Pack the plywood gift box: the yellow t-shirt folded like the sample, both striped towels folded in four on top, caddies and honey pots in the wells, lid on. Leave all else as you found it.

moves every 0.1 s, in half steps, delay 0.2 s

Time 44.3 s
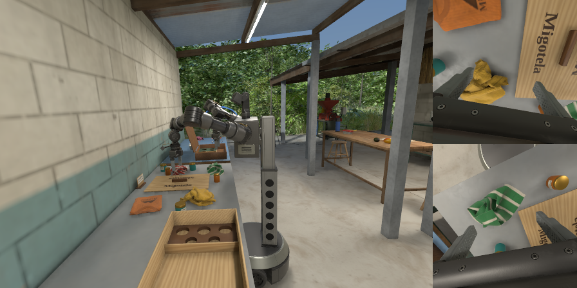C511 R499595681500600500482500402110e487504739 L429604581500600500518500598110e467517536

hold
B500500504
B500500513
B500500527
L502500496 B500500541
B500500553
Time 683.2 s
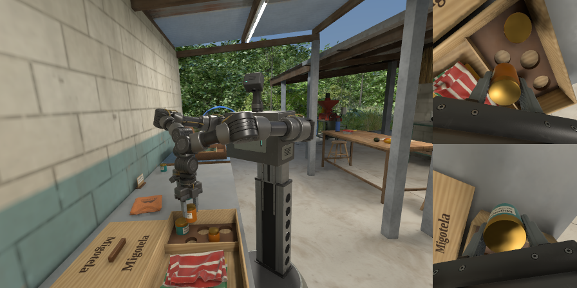C511 R456611496500600500583500556059e424518541 L466618449501600500571499570047e521527435

L496560500
L498558498
L500552500
L502542500
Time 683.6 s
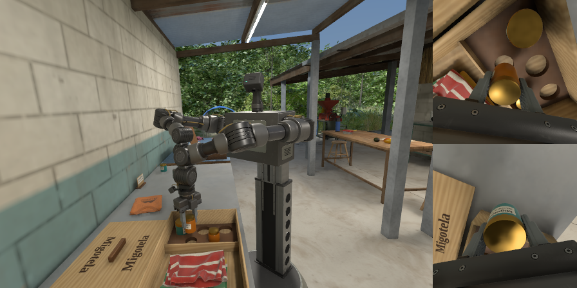C511 R456611496500600500583500556059e424518541 L465630448501600500572499570047e520536437

L502532502
L500520500
L500510500
hold
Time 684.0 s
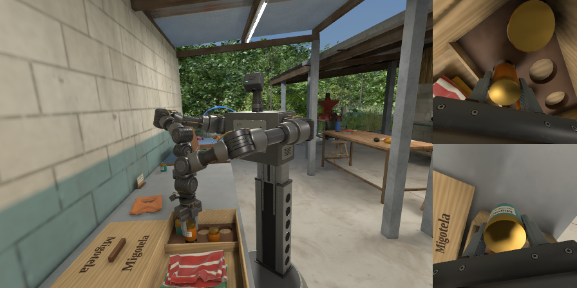C511 R456611496500600500583500556059e424518541 L465637448500600500572500570047e519541438

hold
L502498500
hold
L500500500
L500504500
L500506500500500502500
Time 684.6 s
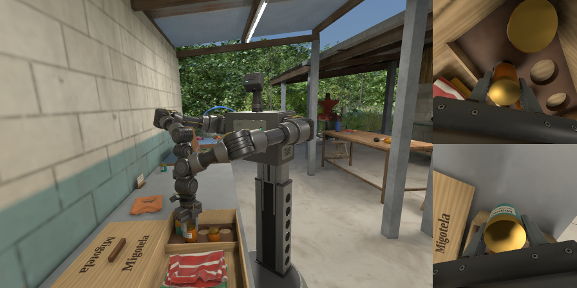C511 R456611496500600500583500556059e424518541 L465637448500600500572500570047e519541438

L500508500
L500508500
L500508500
L500508502
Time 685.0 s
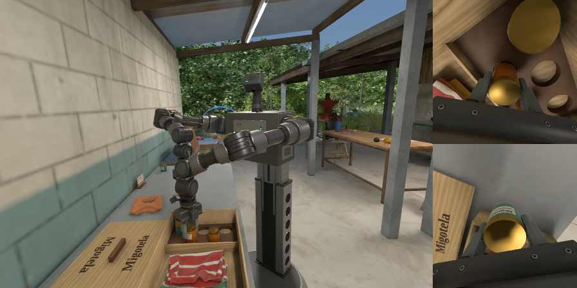C511 R456611496500600500583500556059e424518541 L465639448500600500572500570047e519542437

L500508502
L502508502
L502508500
L502508500
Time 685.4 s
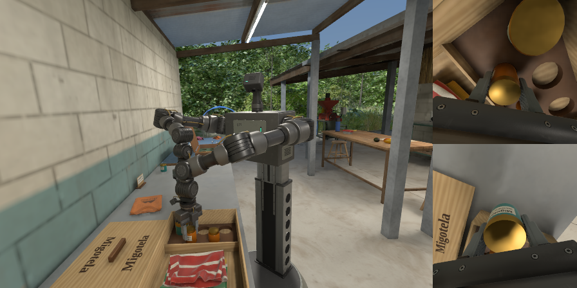C511 R456611496500600500583500556059e424518541 L465641448500600500572500570047e519544438

L500506500
L500506500
L500508500
L502508500
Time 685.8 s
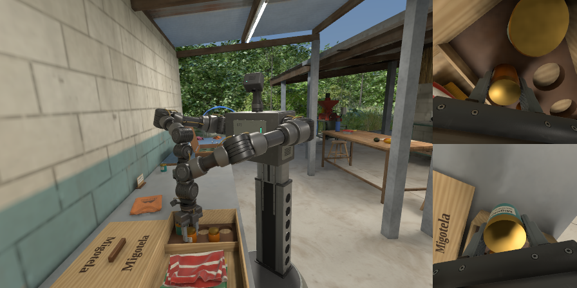C511 R456611496500600500583500556059e424518541 L465643448499600500572500570047e519545438

L502508500
L500506500
L500498500
hold
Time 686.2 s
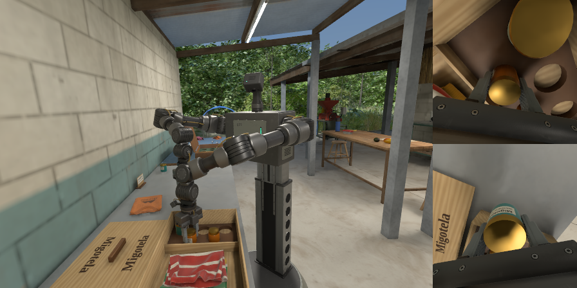C511 R456611496500600500583500556059e424518541 L465644448500600500572500570047e519546439

hold
hold
hold
hold
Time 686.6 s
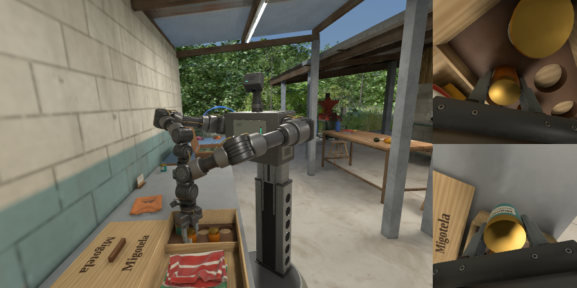C511 R456611496500600500583500556059e424518541 L465644448500600500572500570047e519546438

L502500500500500500510
L502500500500500500509
hold
hold
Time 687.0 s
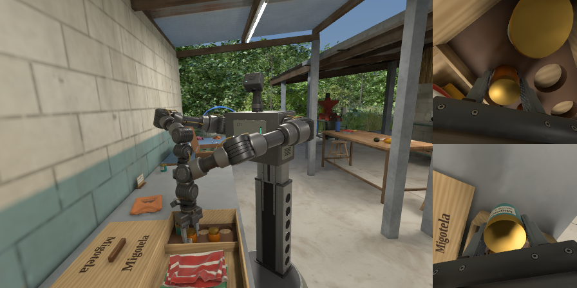C511 R456611496500600500583500556059e424518541 L465644448499600500572500570057e519546438

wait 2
L500486500
L500472500
L500452500
L500440500
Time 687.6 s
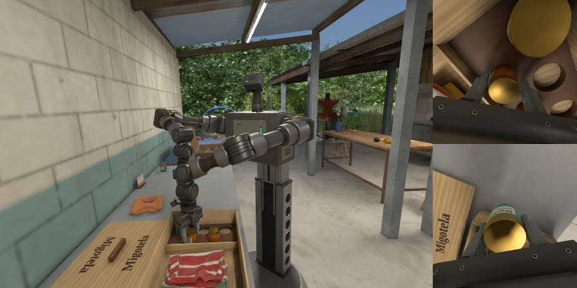C511 R456611496500600500583500556059e424518541 L465641448499600500572500570056e519544438

L500432500500498498500
L502432498
R502498498500502500500 L509436491
R505498494500504500500 L515440485500500500497
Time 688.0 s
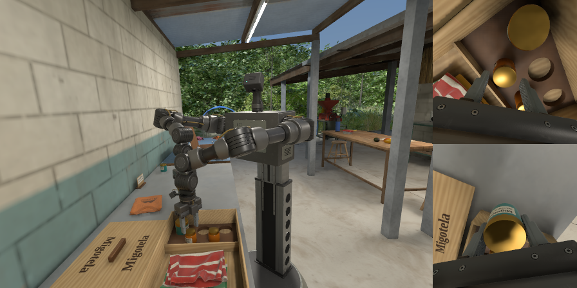C511 R456611496500600500583500556059e424518541 L465629448500600500571500570056e520536436

R507498491500506500500 L522442476
R509500489500508500500 L525446470500500500494
R509500489500508500500 L529446467e529452471
R509500489500510500500 L529448469500500500493e531440475
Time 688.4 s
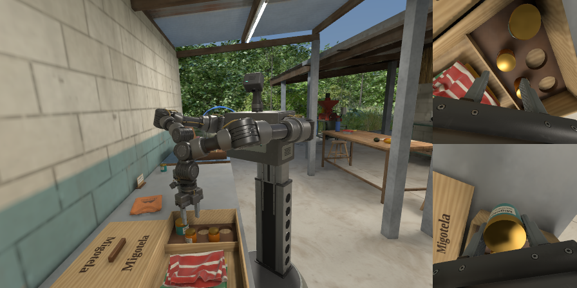C511 R457611494500600500585500553059e425518540 L469618444500600500571500570056e524528430

R509498485500510500500 L533454469e535444473
R514500481500510500500 L539464466
R519500474500512500500e519490472 L548474462
R523500468500512502500e525480464 L552482459
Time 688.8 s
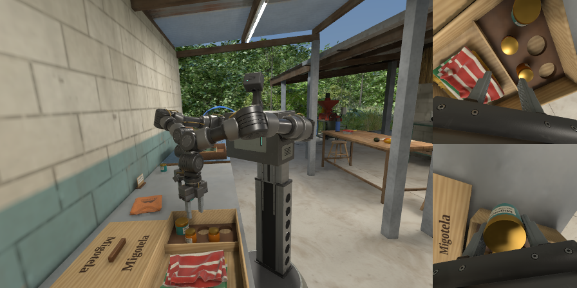C511 R458611492500600500588500548059e426518538 L474610439500600500571500570049e529520426

R525500464500514502500e528480462 L556486459
R525500466500512500500 L556486461500500500496
R525500468498512500500 L556486463
R523500468498512500500 L554486463500500498495
